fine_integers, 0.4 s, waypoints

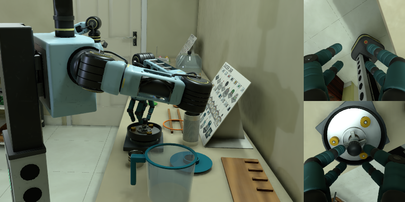R 313 -41 105, -2 4 -100, -90 -43 0, 30, tips 18 -23 131, 19 23 131, -19 23 131, -19 -23 131. L 289 392 215, 0 0 -100, 47 -88 0, 42, tips 18 29 131, 19 -29 131, -19 -29 131, -19 29 131. Base. Camera -199 -992 521, 48 82 -31, 87 -50 2
31327,-4113,10491,-26318,16676,597,3007,1830,-2299,13080,1857,2328,13115,-1857,2292,13125,-1857,-2278,13093,28898,39215,21496,30424,7655,29,4187,1836,2907,13112,1857,-2899,13132,-1857,-2939,13094,-1857,2904,13130,0,0,0

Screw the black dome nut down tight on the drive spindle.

30382,-5658,10501,-31439,-5,768,3011,1826,-2292,13083,1857,2352,13143,-1857,2275,13137,-1857,-2285,13089,28892,39127,21535,30332,7635,-126,4255,1842,2908,13124,1857,-2916,13149,-1857,-3003,13129,-1857,2995,13150,63,2,6
